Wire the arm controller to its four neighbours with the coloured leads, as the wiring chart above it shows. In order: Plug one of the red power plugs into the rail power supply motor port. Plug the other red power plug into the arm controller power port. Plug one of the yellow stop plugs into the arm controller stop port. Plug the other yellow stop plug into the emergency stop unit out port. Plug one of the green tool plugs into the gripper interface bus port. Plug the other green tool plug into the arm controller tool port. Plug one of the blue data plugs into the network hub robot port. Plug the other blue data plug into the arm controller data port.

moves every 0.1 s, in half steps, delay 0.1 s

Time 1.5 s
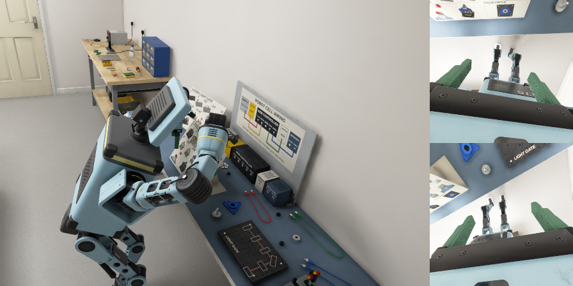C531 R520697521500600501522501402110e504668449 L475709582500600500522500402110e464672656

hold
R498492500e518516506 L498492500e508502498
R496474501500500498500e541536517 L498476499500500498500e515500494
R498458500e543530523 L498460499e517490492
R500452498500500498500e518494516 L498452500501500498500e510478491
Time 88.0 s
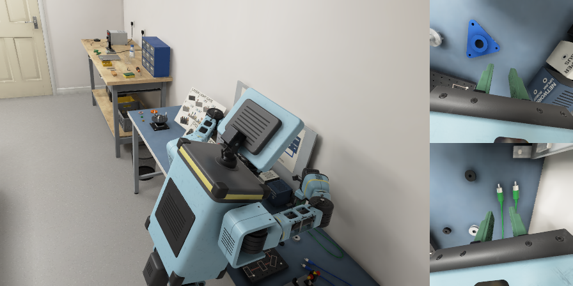C531 R645772548500600499571501571031e630705472 L575762568500600500574500567031e523691622

R507504511
R504502499500496498500
R502502500 L501500498500500500500
hold
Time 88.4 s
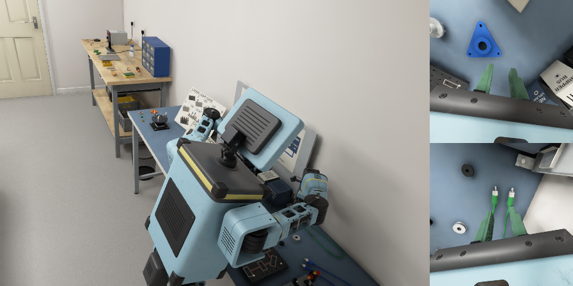C531 R646773551500600500558500581031e627707477 L572762569500600500563500578031e519692623

hold
R504516507509524496497
R512534514516548490500 L500500500
R514544515516554488500
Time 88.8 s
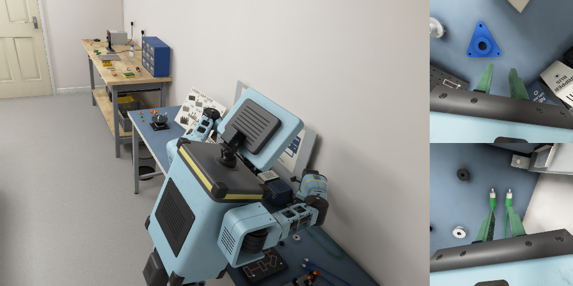C531 R647776552503600504567496574028e627708476 L572762569500600500563500578031e519692623

R514540515514548488500
R509540510508532492500
R508538506503516495500
R505536505501506498500
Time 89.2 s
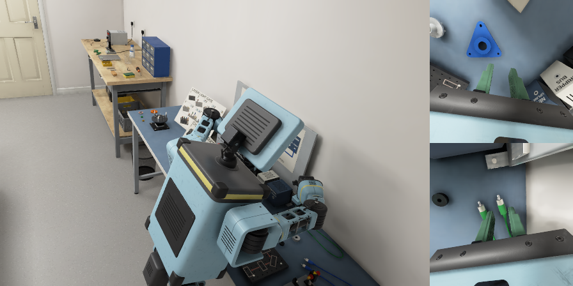C531 R649785555512599509585485550028e627713476 L572762569500600500563500578031e519692623

R505532503
R502520501
hold
hold
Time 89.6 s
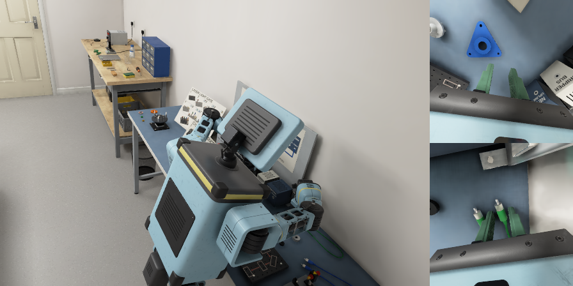C531 R650790555512599509586485549028e625717477 L572762569500600500563500578031e519692623

hold
R495504497495500505494
R490504492489500513500
R487504491488500517500
R487502491490500517500
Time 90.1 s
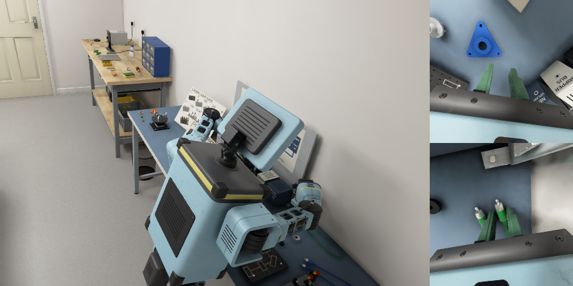C531 R649790554508600505587491549022e623717480 L572762569500600500563500578031e519692623

R492502494492500510500
R497504497
hold
hold
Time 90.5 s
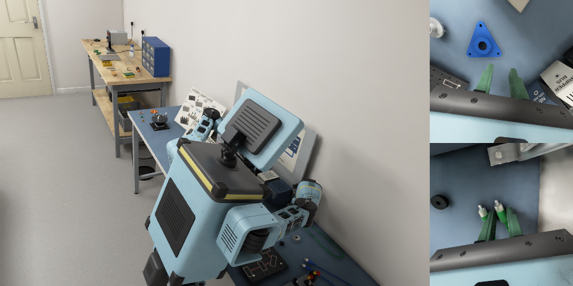C531 R648791553500600500587500549021e620718483 L572762569500600500563500578031e519692623

R500502500500500500479
R500500500
hold
hold
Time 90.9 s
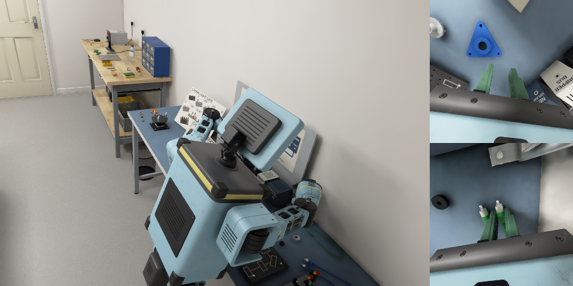C531 R647791553499600500587501549014e620719483 L572762569500600500563500578031e519692623

hold
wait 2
R502500500
hold
hold
